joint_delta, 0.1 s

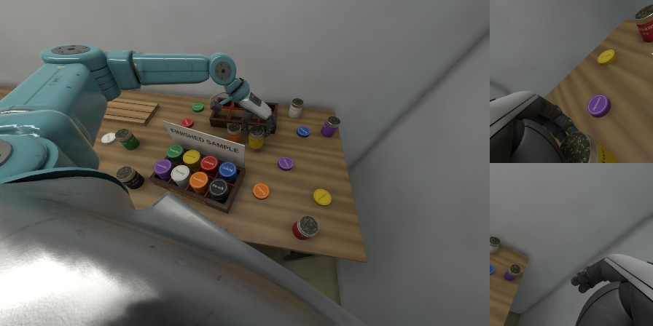R joints 120 31 -60 102 82 -114 66, 452 -137 455, 0 0 -100, 100 0 0, 96, tips 15 -12 123, 21 106 124, 4 106 125. L joints 85 59 -88 103 100 -50 -30, 486 207 100, 0 0 -100, -39 92 0, 47, tips 15 -14 125, 21 -76 126, 4 -76 125. Torso joints 307. Base. Head 31 57. Camera 128 37 509, 47 29 -84, 52 -85 0

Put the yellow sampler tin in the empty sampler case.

Rt500500500 L515503512498513477500485t501491499i500505500m500503500 E500499
